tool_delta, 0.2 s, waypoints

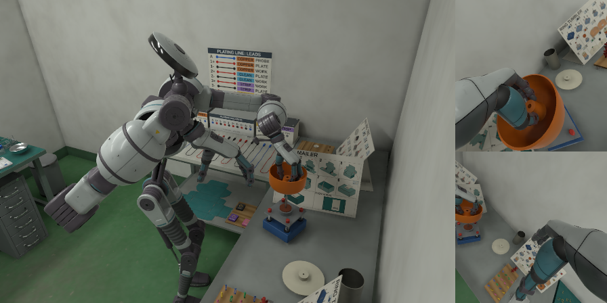R -28 553 789, 1 100 0, 99 -1 -11, 119, tips 21 -14 152, 30 130 154, 6 130 155. L 236 826 1166, 1 100 0, -75 1 66, 27, tips 21 -32 153, 34 -80 155, 9 -80 154. Base. Camera 1127, -2 51 86, 100 3 0

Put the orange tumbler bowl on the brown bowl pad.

R500500500t500500500i500500500m500500500 L501501507501498500486t503477494i498512496m499511496 B500500500
